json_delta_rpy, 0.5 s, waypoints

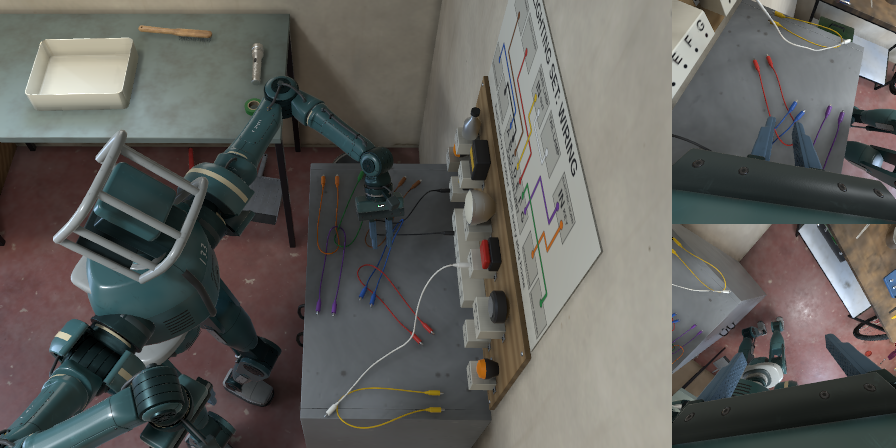R 322 -252 1340, 0 0 -100, 0 -100 0, 110. L 387 377 1054, 34 -48 -81, -81 -58 0, 25. Base. Camera 671 -365 2421, -26 46 -85, 88 47 -1

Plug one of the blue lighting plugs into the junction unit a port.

{"right": {"position": {"x": 0.1, "y": 0.1, "z": -0.1}}, "left": {"position": {"x": -15.5, "y": -66.3, "z": -100.4}, "rotation": {"roll": 0.2, "pitch": -0.4, "yaw": -34.1}, "grip": 0.25}, "base": {"forward": 0.1, "left": 0.0, "turn_left": 0.0}}
